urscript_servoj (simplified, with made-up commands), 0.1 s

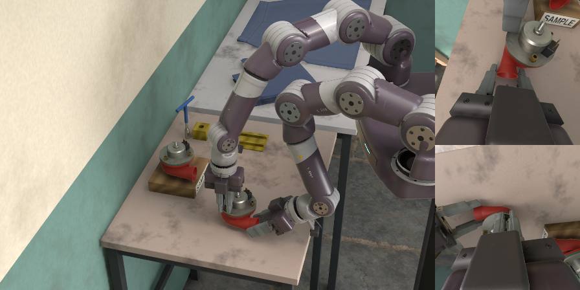R joints -22 58 28 64 0 29 -54, 488 -18 80, 0 0 -100, 97 -25 0, 11. L joints -34 79 26 101 10 -77 5, 407 3 27, 74 -29 -61, -37 -93 0, 46. Torso joints 841. Base. Camera 506 1338 1269, 0 -81 -59, -100 2 -3
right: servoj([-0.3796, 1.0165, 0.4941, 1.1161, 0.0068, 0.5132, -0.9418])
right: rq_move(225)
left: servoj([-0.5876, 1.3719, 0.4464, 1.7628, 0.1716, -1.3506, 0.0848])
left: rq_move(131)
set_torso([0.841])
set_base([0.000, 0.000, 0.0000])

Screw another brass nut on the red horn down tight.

right: servoj([-0.3785, 1.0130, 0.4970, 1.1191, 0.0077, 0.5025, -0.8460])
right: rq_move(254)
left: servoj([-0.5859, 1.3721, 0.4469, 1.7630, 0.1687, -1.3517, 0.0872])
left: rq_move(152)
set_base([0.000, 0.000, 0.0003])
